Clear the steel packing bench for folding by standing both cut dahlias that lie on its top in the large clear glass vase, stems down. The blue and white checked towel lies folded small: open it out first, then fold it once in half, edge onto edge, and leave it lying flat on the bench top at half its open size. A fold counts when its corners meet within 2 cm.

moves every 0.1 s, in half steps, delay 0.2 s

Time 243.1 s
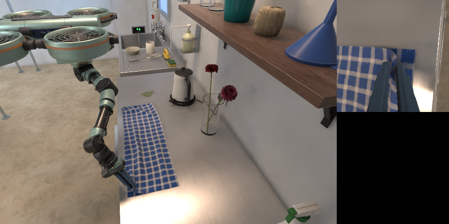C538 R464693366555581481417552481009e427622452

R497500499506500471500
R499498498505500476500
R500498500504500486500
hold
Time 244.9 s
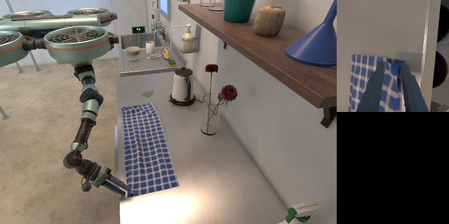C538 R458691359576564486435574485024e410629441

R476462507
R488474507
hold
hold
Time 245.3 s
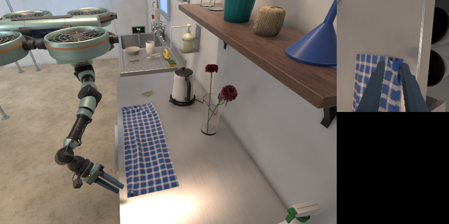C538 R453684359576564486435574485024e410625440

hold
hold
R504504500497500511497
R512506500492500523500
R517504502490500531495
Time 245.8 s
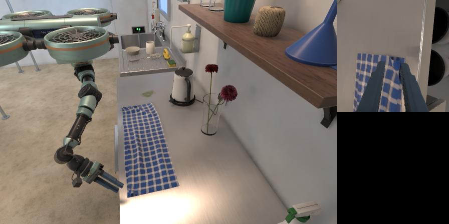C538 R453684359575565486434573484024e410624441

R518504503490502535492
R518506503490502535500
R518506503490500535496
R517506502490500535500
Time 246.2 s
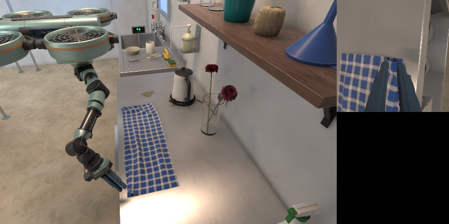C538 R456685360558579481418554480013e418621445

R517504502490502535500
R517504502490502535500
R518502503490500535492
R517502502490500535500
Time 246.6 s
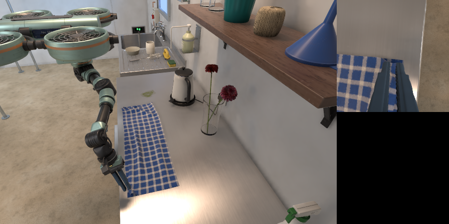C538 R460686360534590474407529478008e426622450

R514504501491500533500
R507516500494500522500
R503526501497500511500
R499528498
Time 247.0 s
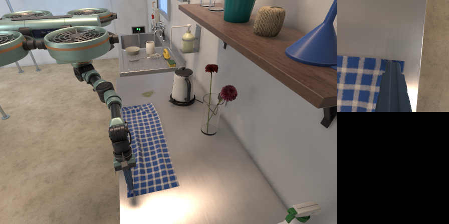C538 R464687361511594468403503476000e426626450

R499522498
R499518498
R499518498
R496520498
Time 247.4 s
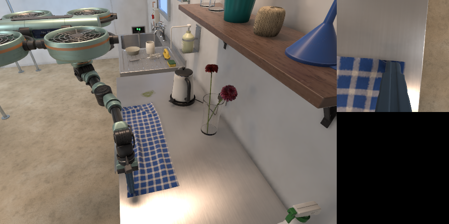C538 R463693361508594467403500476000e423630448

R498520497
R499512498
R498498501
R499478505
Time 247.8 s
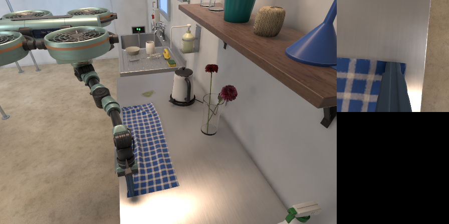C538 R463697360508594467403500476000e421632447

R498456513
R497446518
R496450516
R498470508
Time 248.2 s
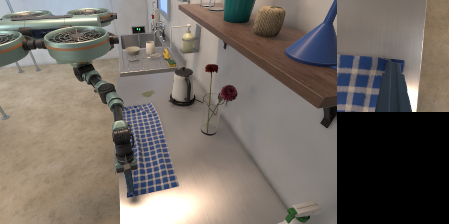C538 R462690362509594467403501476000e427629451

R499490503
hold
hold
R500496532502492503500
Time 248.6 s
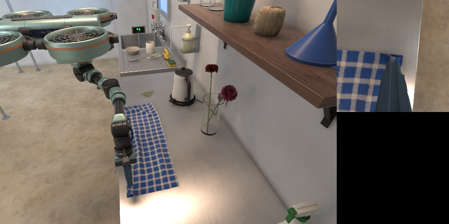C538 R462685364508594467403500476000e432624456

R500492569506480506500
R502488596511472507500
R500486606512470509500
R499488611512468509500e541462585
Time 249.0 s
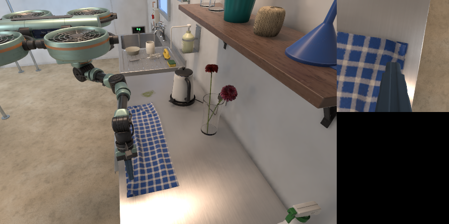C538 R462684373509595471406499467000e438622463

R500488613515466510500
R500488613513468511500
R499488611513468511500
R496488610512468509500
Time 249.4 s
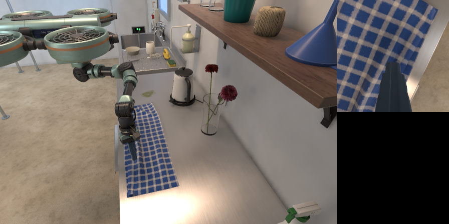C538 R462681397509598482417497445000e447614481

R496488610511468507510
R496490610509468508506
R495490609509468508504
R495492609507468508500
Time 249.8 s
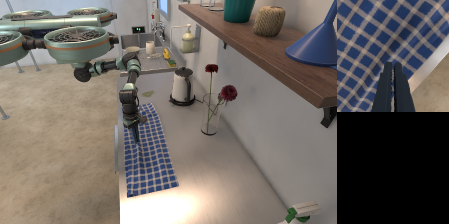C538 R462678422506599491433497426009e451608500

R494494607506468506505
R494496607506468506500e484494590
R493496605506470506503e482510593
R493498605503470505500e473508594
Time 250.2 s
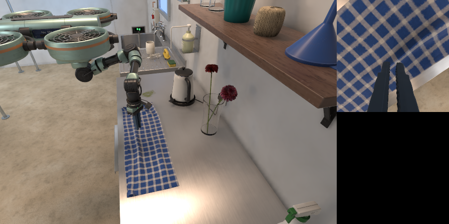C538 R460677445503600496453498412009e449603519

R493498605502470503504e462496591
R492500606501470502500e452492590
R491502604501470502505e445496589
R492502603501470502500
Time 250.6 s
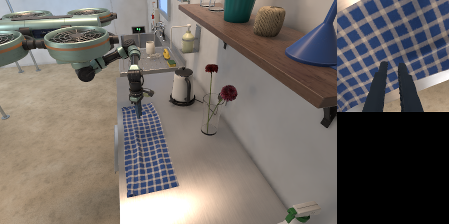C538 R459676469501600498474498403016e443604540

R492502603501470502505
R490502603500470500500
R490504603500470500504
R492504603500470500500
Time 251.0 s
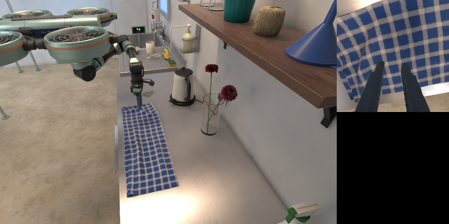C538 R457677492501600498497498400026e429603559

R492506599499472503500
R494524575501478502500
R496538546500486500500
R498528520
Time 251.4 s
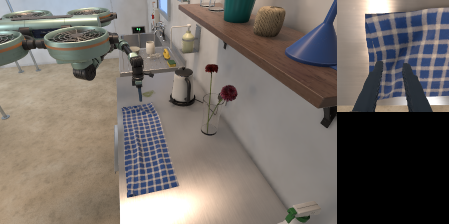C538 R455678513501600497519497402030e410604573

R499510505500500500503
hold
hold
hold
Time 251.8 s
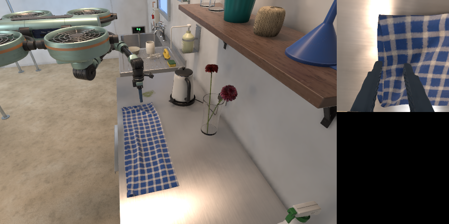C538 R454683517501600496523496403033e405607576

hold
R504524502503500501500
R507550505
R507558505503500501500
R505552504
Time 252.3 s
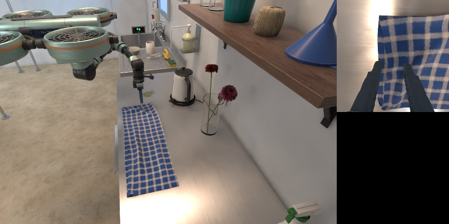C538 R455687518500600498523498403033e406607576

R501538502502500499500
R501524502
R500512500
hold
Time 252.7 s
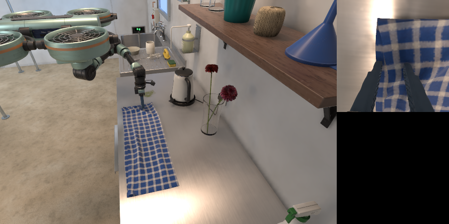C538 R456697519500600499523499403033e410612576

hold
R501502497500500500490
R502502492500500500490
R501502490500500500490
R502502492500500500490
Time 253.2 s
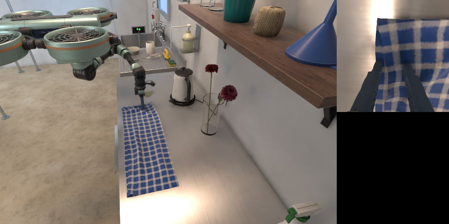C538 R456697518501600499523499403033e410613576

R502502492500500500490
R502502492500500500493
R501502490498500501493
R502502492498500501495
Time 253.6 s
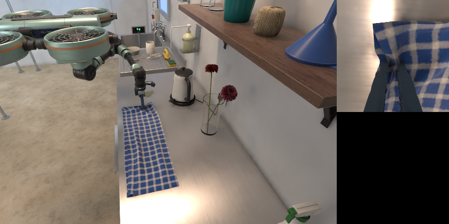C538 R456697517501600499523499403014e412613575

R501502495
hold
R499502498
hold
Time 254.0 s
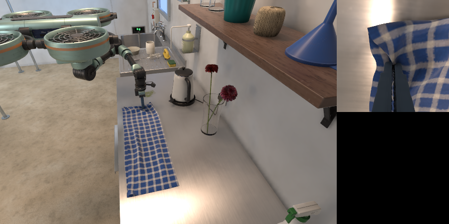C538 R457697515501600499523499403002e413613574

hold
R501486502501500502500
R504474507503500501500
R511474515
R515480519
R517488522
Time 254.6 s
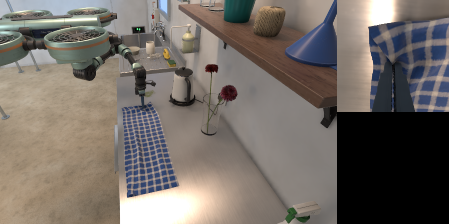C538 R457695516500600500523500403002e413611574

R516494523
R511498515
hold
hold
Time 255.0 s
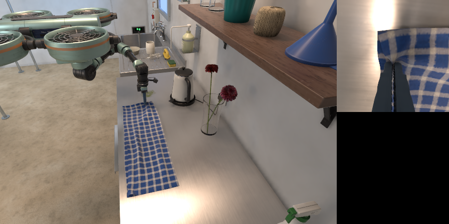C538 R460692520500600500523500403002e411610575

R500500500
hold
R498504501
R498516501
R497524499
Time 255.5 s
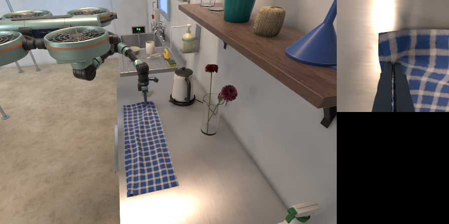C538 R461692521500600500523500403002e411610575

R497526499
R496524500498500501510
R496512505497500499508
R497502511500500500511
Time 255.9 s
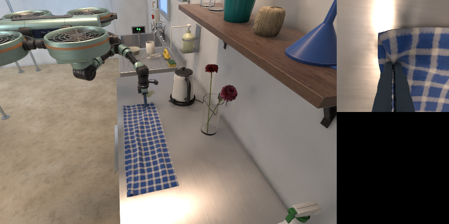C538 R460697521500600500523500403003e411612575

R498502513
R498502513500500500516
R498502513
R498502508
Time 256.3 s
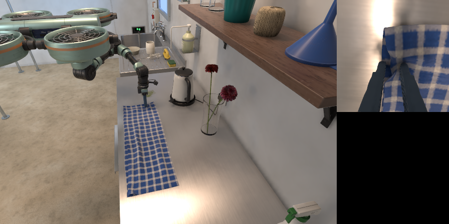C538 R460697523500600499523499403028e410613576

R499502505
R499492503
R500466500
R500444500
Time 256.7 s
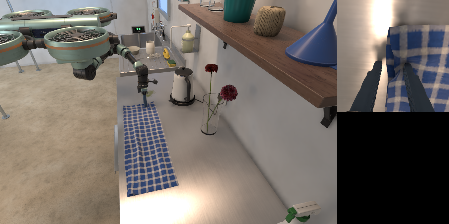C538 R459697524500600499523499403033e408613577

R500438500e489474497
R500448500e490482499
R500472500
hold
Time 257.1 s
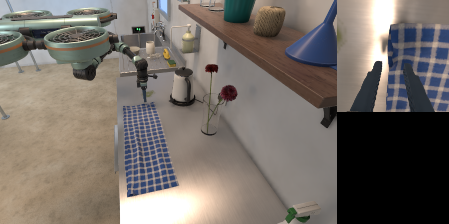C538 R459686524501600499523499403033e406608576

hold
R491502505496492505504
R482502508492482509509
R474502510489476513500
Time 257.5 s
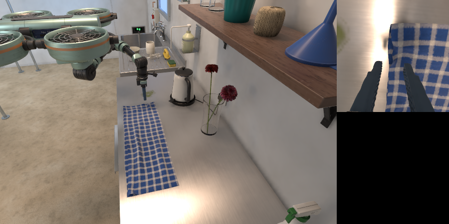C538 R459684525500600499524499403035e405607576

R470502512488474516506
R471502514488474516500
R470500512488472516506
R470500512487472517500
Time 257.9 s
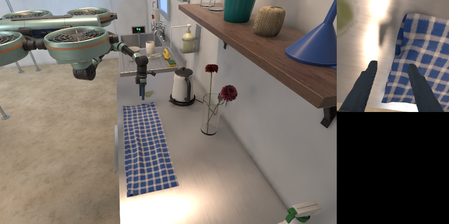C538 R453684527491599490541494409048e401609578

R470500512487474517505
R470500512488474516500
R470500512488472516506
R473500513488472516500
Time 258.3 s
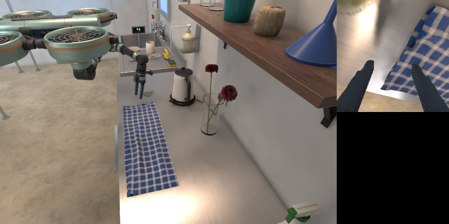C538 R447684530482596477560492420059e394611581

R473500513487474517505
R472500511487474517500
R472500511488474516506
R472500511488474516500
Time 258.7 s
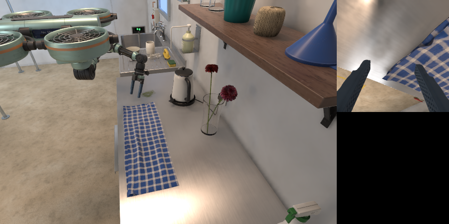C538 R441684533477590463576493435070e387614582

R475498512487474514504
R476498511489476513500
R482500508493482511500
R491500505495490507500
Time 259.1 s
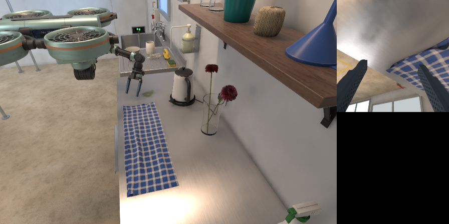C538 R435684535476583451588497453080e379616583

R497500502
hold
hold
R503468505
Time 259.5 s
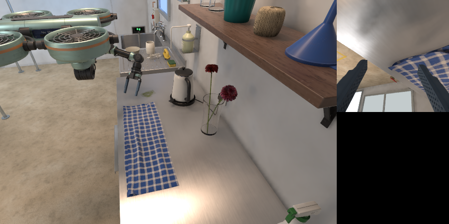C538 R433684536476581446591500459080e376617583

R504436511
R505416513
R505410513
R505418513
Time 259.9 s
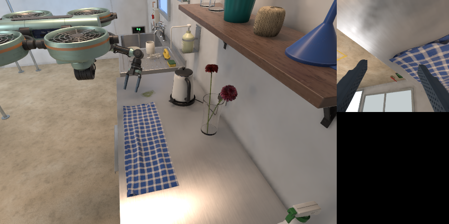C538 R433675538476581447591500459080e375613583

R504432511
R501460506
hold
R500500500
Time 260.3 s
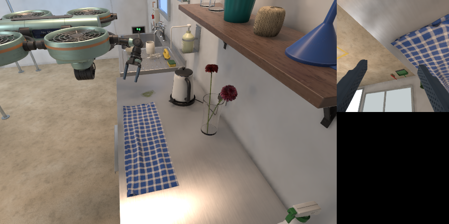C538 R434658540476581447591500458080e375605581

hold
hold
hold
hold
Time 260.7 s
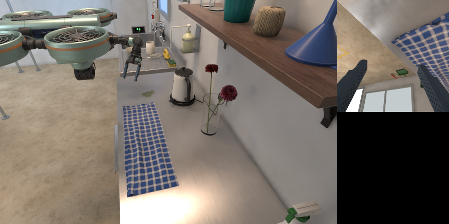C538 R434658540476581447591500458080e375604580

hold
hold
hold
hold
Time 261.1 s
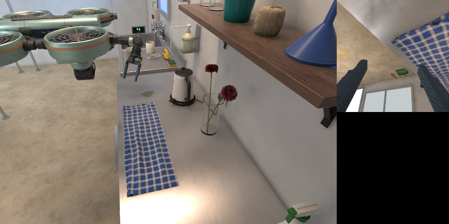C538 R434658540475581446591500458080e375604580

done
